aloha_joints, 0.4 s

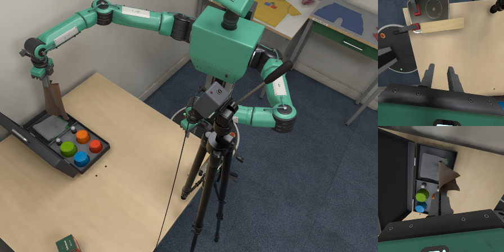R joints 113 61 -120 54 -75 84 68, 651 -679 319, 8 -2 -100, -98 -21 -7, 3. L joints 99 24 -105 109 -85 77 -32, 506 38 226, -1 0 -100, 91 -41 -1, 30. Torso joints 623. Base. Camera 1295 265 1418, -56 -17 -81, -43 90 11
[1.729, 0.421, -1.824, 1.896, -1.487, 1.346, -0.551, 0.27, 1.966, 1.056, -2.096, 0.934, -1.317, 1.462, 1.184, 0.02, 0.623, 0.000, 0.000, 0.000]

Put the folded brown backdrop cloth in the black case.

[1.729, 0.421, -1.824, 1.896, -1.487, 1.346, -0.551, 0.27, 1.951, 1.063, -2.058, 0.942, -1.346, 1.471, 0.718, 0.00, 0.623, 0.000, 0.000, 0.000]
